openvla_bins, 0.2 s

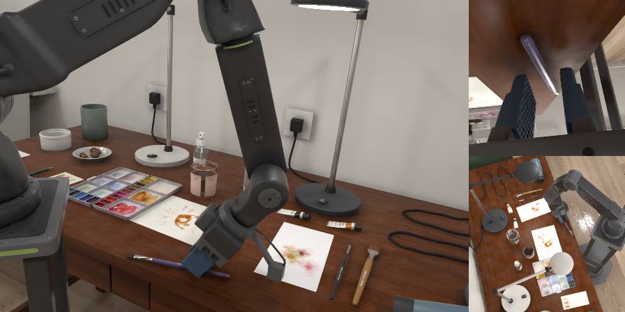R -62 175 629, -62 68 38, -23 31 -92, 27. Camera 406, 8 -94 -33

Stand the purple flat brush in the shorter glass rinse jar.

127 130 129 128 128 128 74
